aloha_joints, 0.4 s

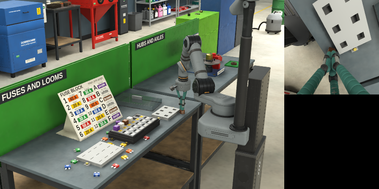R joints 22 28 37 113 -10 34 22, 435 -329 859, 1 -2 -100, 98 19 0, 2. Torso joints 751. Base. Camera -466 2002 1875, 43 -83 -35, -89 -46 0
[0.380, 0.481, 0.643, 1.968, -0.166, 0.590, 0.382, 0.01, 0.751, 0.000, 0.000, 0.000]

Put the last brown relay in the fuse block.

[0.485, 0.343, 0.626, 2.028, -0.126, 0.545, -0.305, 0.00, 0.750, 0.000, 0.000, 0.000]
